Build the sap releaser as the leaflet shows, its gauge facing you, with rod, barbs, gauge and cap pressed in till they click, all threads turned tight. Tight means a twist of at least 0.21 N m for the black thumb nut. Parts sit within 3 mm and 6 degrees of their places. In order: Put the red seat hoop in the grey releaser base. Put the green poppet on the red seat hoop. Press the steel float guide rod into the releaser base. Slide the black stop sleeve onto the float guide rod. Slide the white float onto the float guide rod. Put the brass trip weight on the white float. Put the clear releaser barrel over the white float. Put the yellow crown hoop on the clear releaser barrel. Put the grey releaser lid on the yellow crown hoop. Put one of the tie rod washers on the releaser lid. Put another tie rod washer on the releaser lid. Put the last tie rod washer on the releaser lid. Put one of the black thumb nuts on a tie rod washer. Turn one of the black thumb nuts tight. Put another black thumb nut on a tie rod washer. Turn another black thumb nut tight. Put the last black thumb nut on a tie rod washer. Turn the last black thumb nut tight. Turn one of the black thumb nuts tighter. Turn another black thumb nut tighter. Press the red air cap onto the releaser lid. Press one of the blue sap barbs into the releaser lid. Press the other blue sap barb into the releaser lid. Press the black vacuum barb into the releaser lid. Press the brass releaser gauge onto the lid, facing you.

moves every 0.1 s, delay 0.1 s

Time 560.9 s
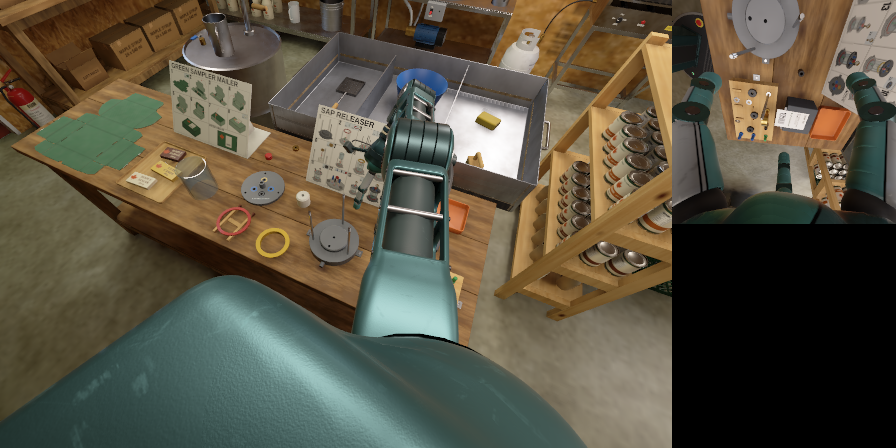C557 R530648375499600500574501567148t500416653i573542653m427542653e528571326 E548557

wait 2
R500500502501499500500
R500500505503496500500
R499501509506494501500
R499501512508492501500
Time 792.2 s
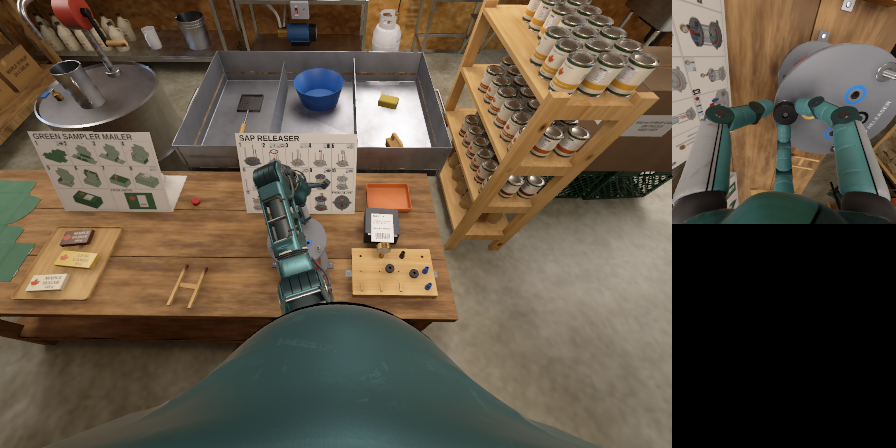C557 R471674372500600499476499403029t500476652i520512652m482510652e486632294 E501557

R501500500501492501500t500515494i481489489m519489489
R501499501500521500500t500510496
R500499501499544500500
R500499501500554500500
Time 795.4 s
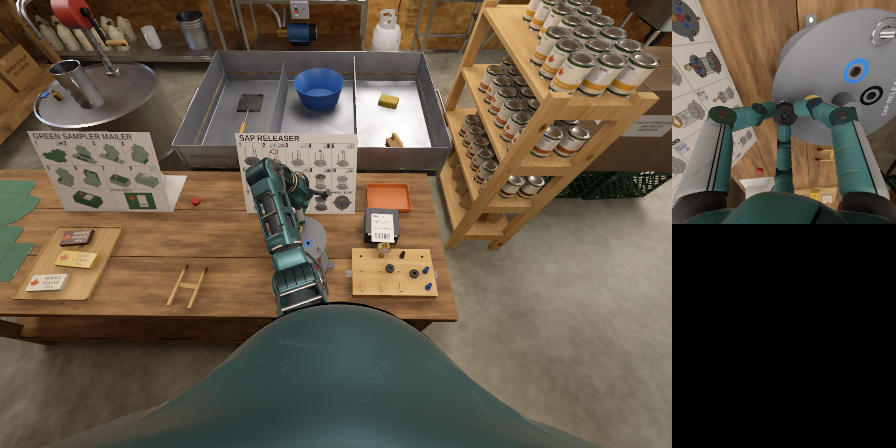C557 R471675372499600500428499430022t500481650i518510651m485509651e482629297 E501557

R500499500500555499500t500503499i495497498m505497498
R500499500500551500500t500499500i501500500m499500500
R500499500500532500500t500499500m499501500
R499499499500508500500t500498500i501501500m499501500
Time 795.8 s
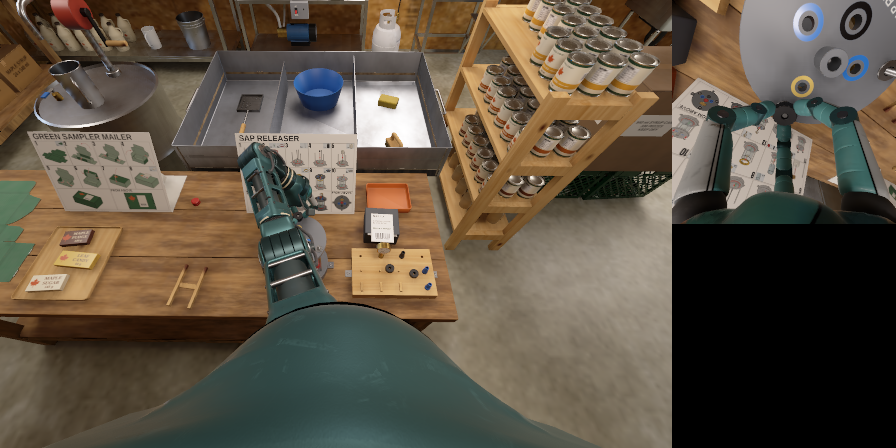C557 R471675372500600500400500499025t500479651i520511652m484510652e477617308 E501557

R499499499500479500500
R499500499499457500500
R500500499500447500500t500500499
R500500500500445500500
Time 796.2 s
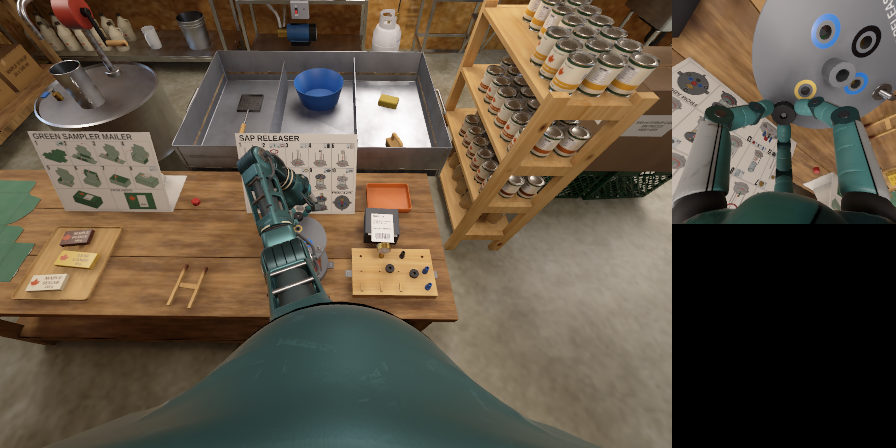C557 R471675372500600499408499462027t500477651i520512652m483510652e478621305 E501557

R501500500500445500500t500501499
R501501500500445500500t500496502i499499501
R501501500500445500500i497498500m499500500
R501500500501449501500i499500500
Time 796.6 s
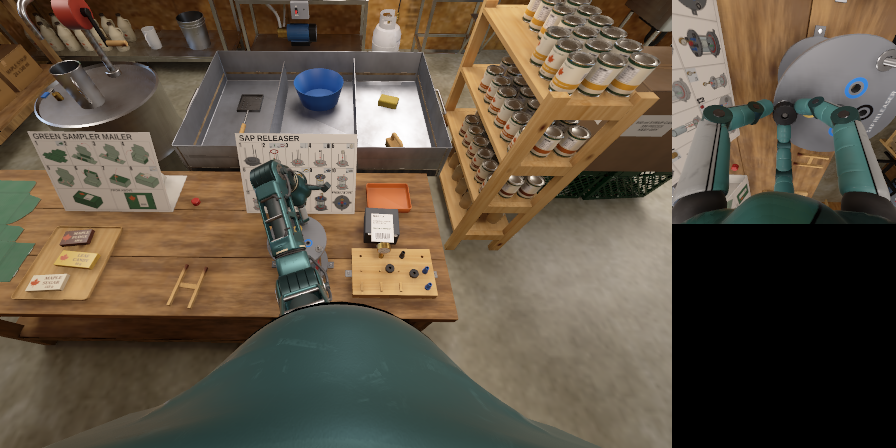C557 R471675372500600499466499406029t500475652i520512653m483510652e484631295 E501557

R501499501501468501500t500505498i492496496m508496497
R501500500500492500500t500512495i485491492m515491492
R500500500500521500500t500515493i481489489m520489488
R500500501500543500500t500510496m519489489
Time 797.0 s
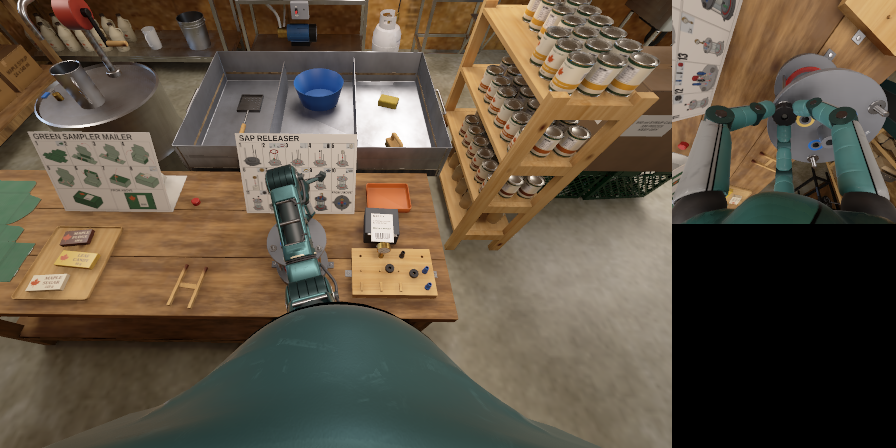C557 R471675372500600500498500400023t500480650i518510651m484509651e488634293 E501557

R500499501500553500500t500507497i484491491m516491491
R500499500500556500500t500508497i482490490m518490490
R500499500500556499500
R499499500500555499500t500506497i486492493m514492493
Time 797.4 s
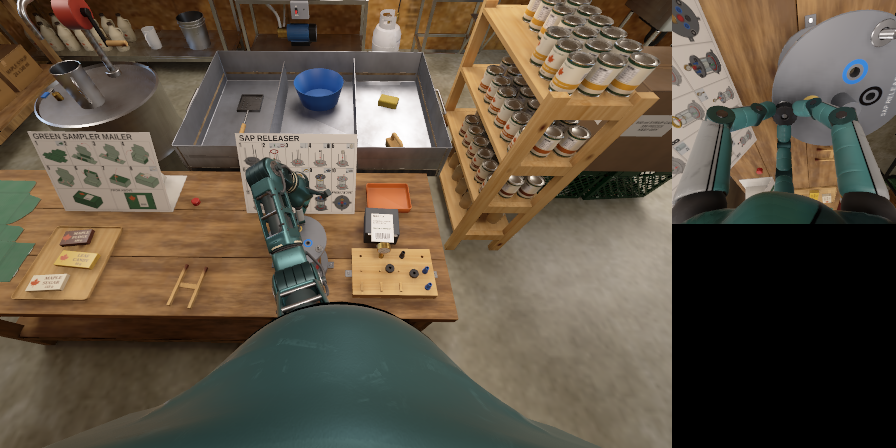C557 R471675372499600499428499430022t500481650i518510651m484509651e482629297 E501557

R499499500500555499500t500502499i495497498m505497498
R499499500500551499500t500499500i501500500m499500500
R500499500500532499500t500499500m499501500
R499499500499509500500
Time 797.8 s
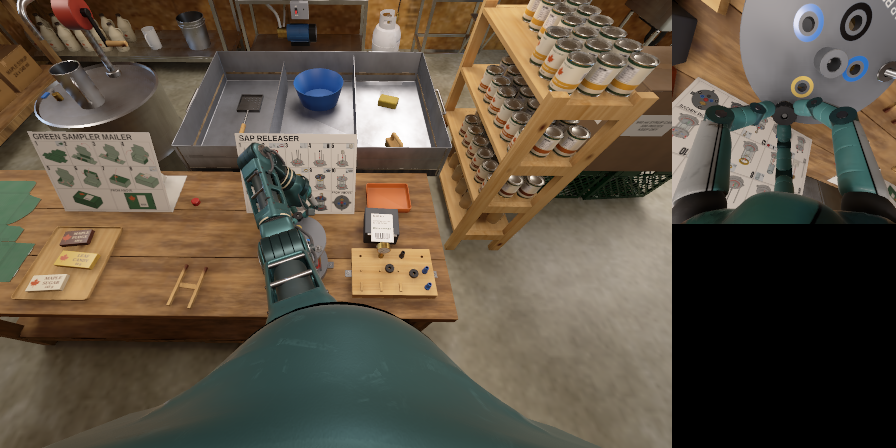C557 R471675372500600500400500498025t500479650i519511652m483510652e477617308 E501557

R499500500499480501500
R499500499499457501500i500500499
R500500498500447500500
R501500499501445500500t500501499
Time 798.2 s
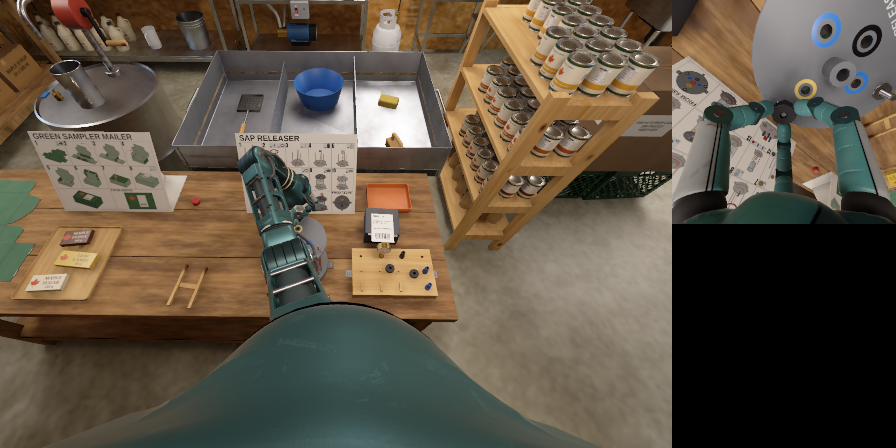C557 R471675372499600499408499461026t500478650i519511651m483510651e478621305 E501557

R501500500500445500500i499499500
R500501500500445500500t500496502i502501501m500500501
R500501500500446500500t500500501i496498499m505497498
R501500500501450500500t500507498i488493494m513493493
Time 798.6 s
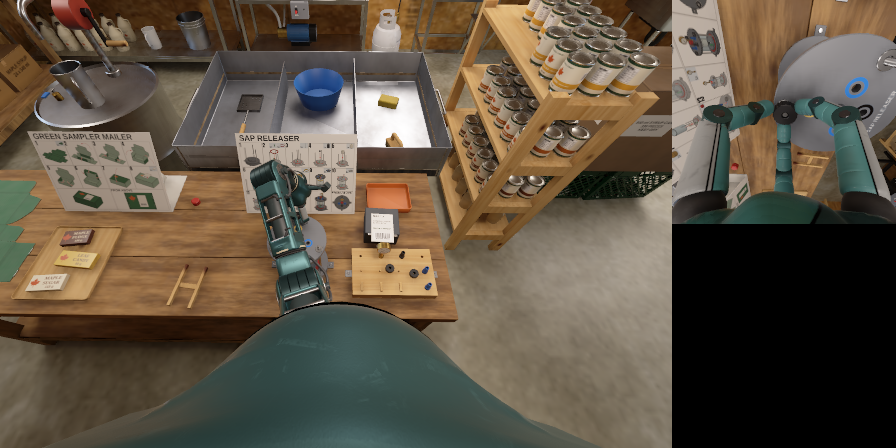C557 R471675372500600499466499406029t500476651i521512652m483510652e484631295 E501557

R501500500501468500500t500514494i481489490m518489489
R502500501500492501500t500511495
R501499501500520501500
R501499501500543500500t500509496
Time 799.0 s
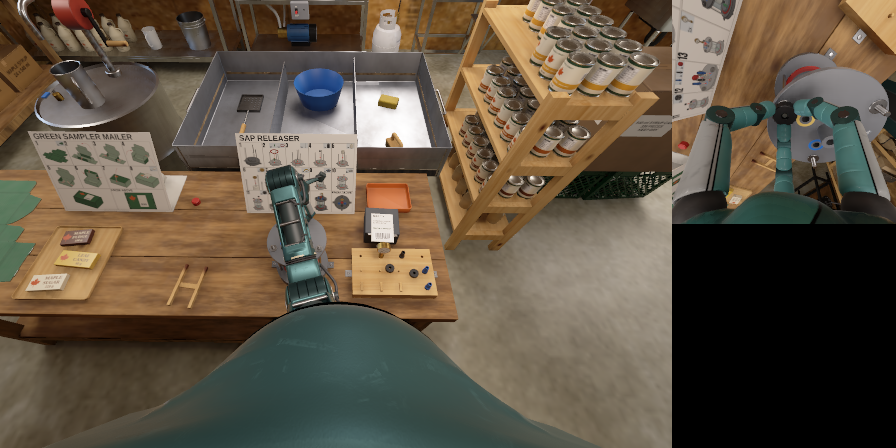C557 R471675372500600500498500400023t500480650i519511651m485509651e488634293 E501557

R501499501500554500500
R501499501500556500500
R501499501500556499500
R501499500500555499500t500507497i487493494m512493493
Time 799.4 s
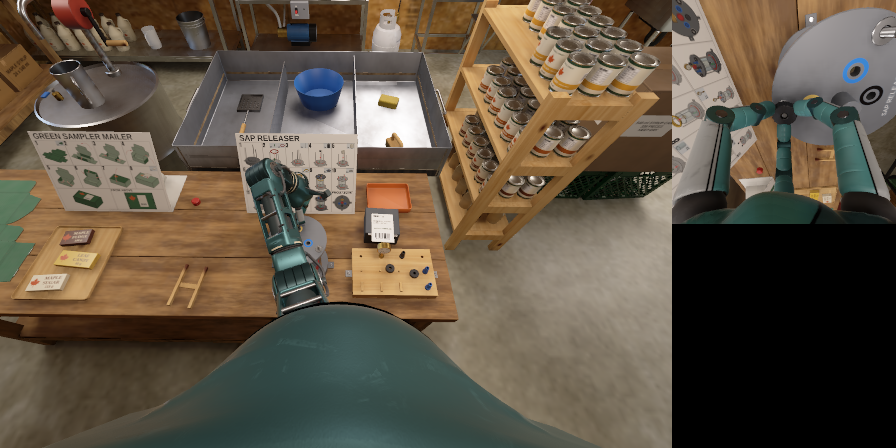C557 R471675372499600500428499430022t500480650i519511651m486508650e483629297 E501557

R500499500500554500500t500502499i496498498m504498498
R500499500500551500500t500499500i501500500m499500500
R501499500499532499500
R500499499499508500500
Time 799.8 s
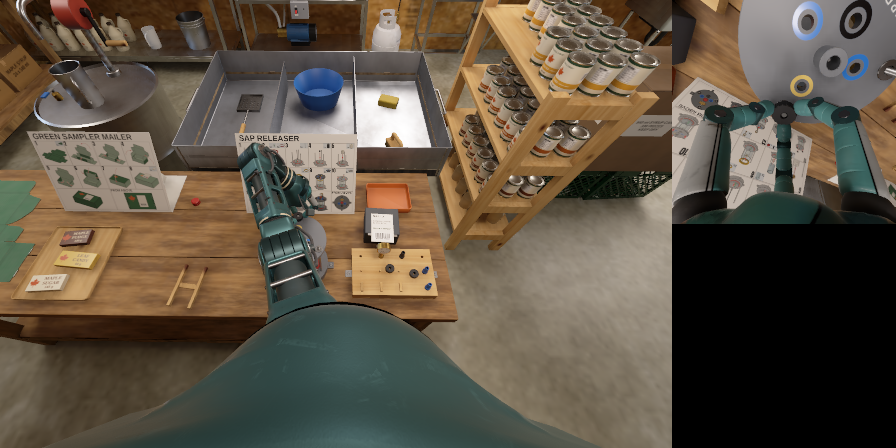C557 R471675372500600500400500499026t500478650i520511651m484509651e477617308 E501557

R500500499500479501500
R500501499500457500500
R500500499500447500500
R500500500500445500500
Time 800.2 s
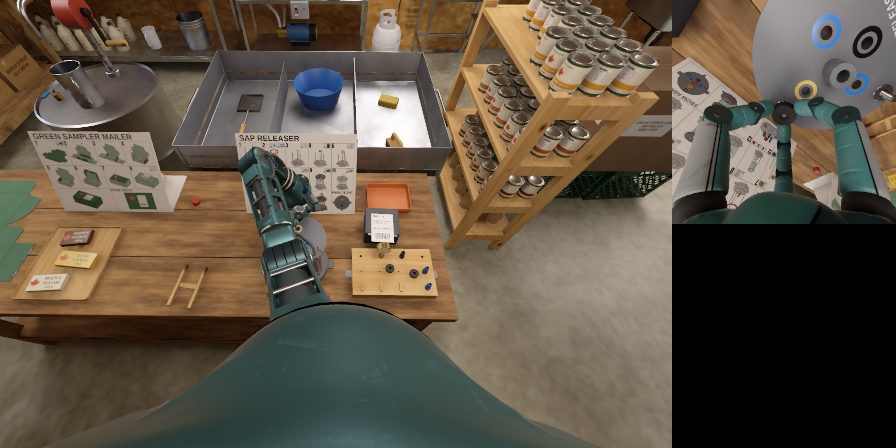C557 R471675372500600499408499462026t500478650i520511651m484509651e478621305 E501557

R500501500500445500500
R501501499500445500500t500498502i502501501m498501501
R501500500501445501500t500496502i501501501
R501500501501449501500t500503499i493496497m506496497
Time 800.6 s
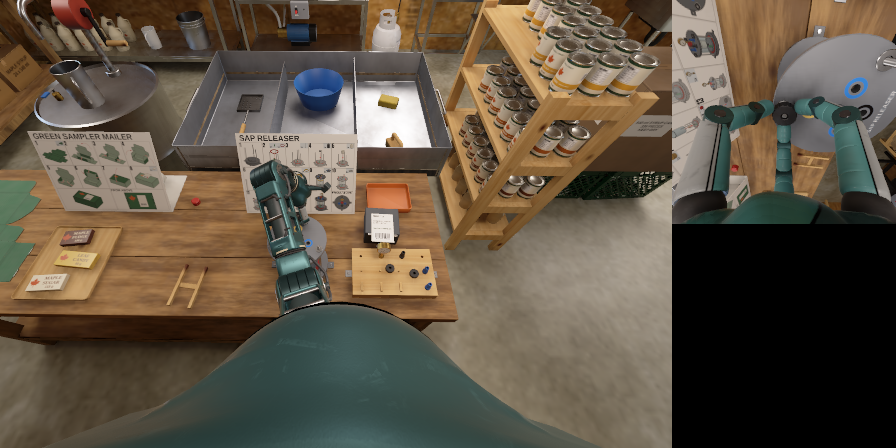C557 R471675372500600499465499406028t500477651i521512652m483510652e484631295 E501557

R500500501501468501500t500511495i485491493m515491492
R500500500500491501500t500515494i481489490m520488489
R500499501500520501500t500510496
R500499501500543500500t500507497i486492493m515491492
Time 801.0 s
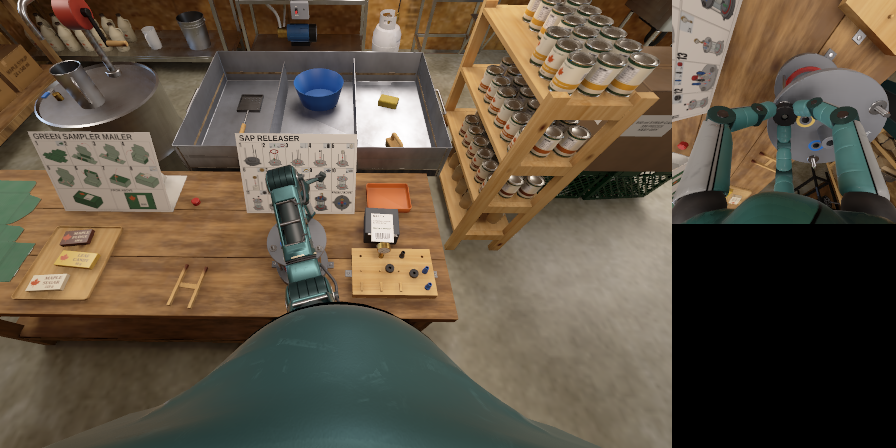C557 R471675372500600499498499400022t500481650i518510651m484509651e488634293 E501557

R500499500500554500500t500505498i488493494m513492493
R500499500500556500500t500507497i486492493m515491492
R500499500500555499500t500509496i484491491m517490490
R500499500500555499500t500507497i487493494m514492493
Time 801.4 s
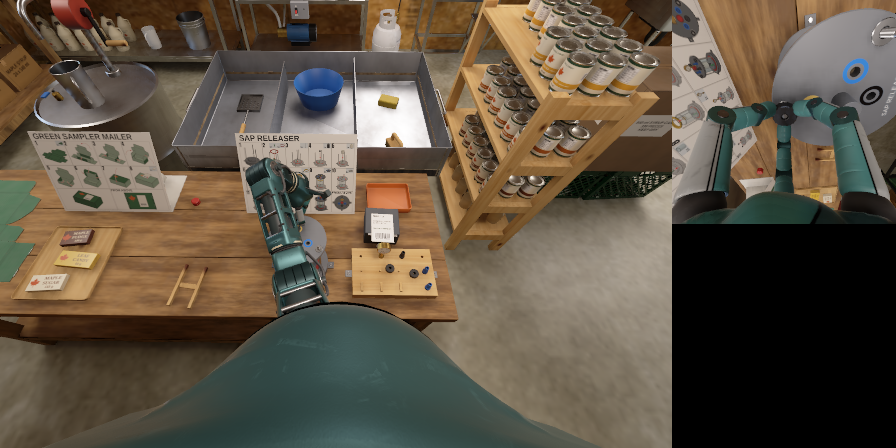C557 R471675372499600499428499431022t500481650i518510651m484509651e482629297 E501557

R499499500500555499500t500502499i496497498m505497498
R499499500500550499500t500499500i501500500m499500500
R500499500500532500500t500499500i501501500m499501500
R500499500500512500500t500499500
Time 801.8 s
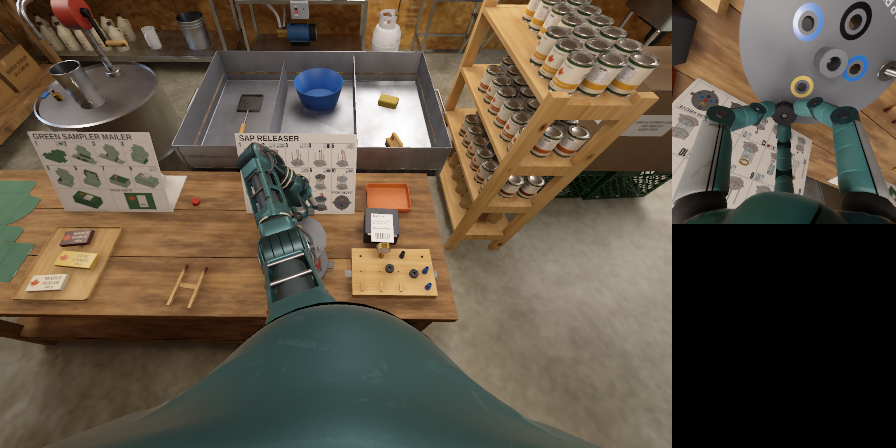C557 R471675372500600500400500498025t500479651i519511651m483510652e477617309 E501557

hold
hold
hold
hold
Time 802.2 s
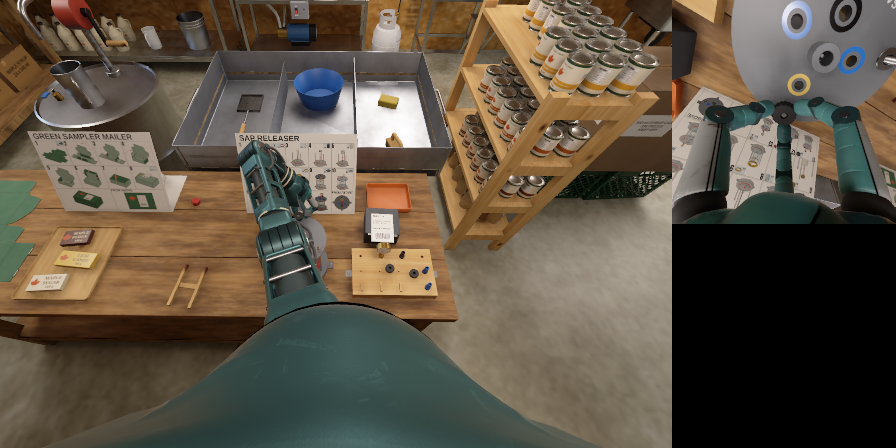C557 R471675372500600500400500503027t500478651i520511651m482510652e476614311 E501557

R499501500500477500500t500501499
R499501500500455501500
R500500498500446500500
R501499499500445500500
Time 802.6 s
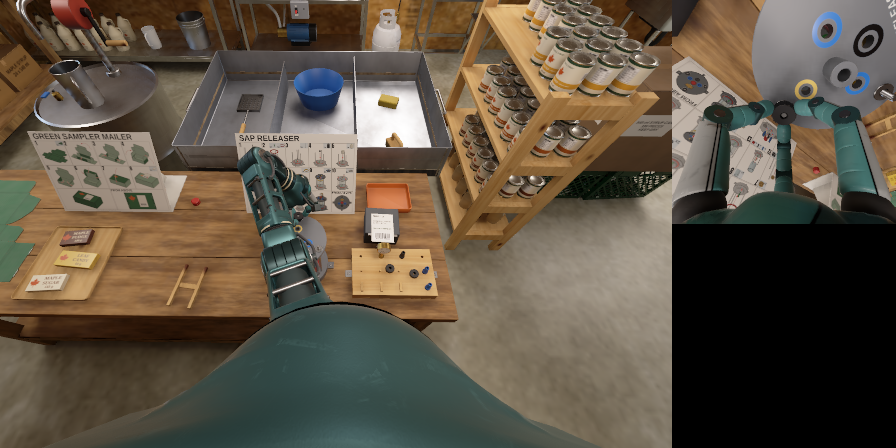C557 R471675372499600499408499462027t500478650i520511651m482510651e478621305 E501557

R501500500500445500500
R500501500500445500500t500496502i500500501m500500501
R500501500500445500500i498499501m501500501
R501500500501449501500t500499501i498499500m503498499
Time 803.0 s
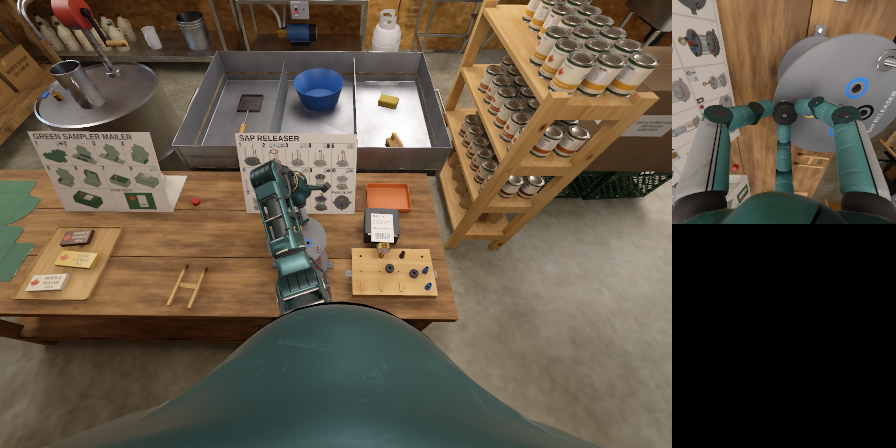C557 R471675372500600499466499406029t500476651i521512652m482510652e484631295 E501557

R501499501501468501500t500508497i490494495m510494494
R501500500500492500500t500514494i483490490m517490490
R501500500500521500500t500512495i482490490m517490490
R501499500500543500500
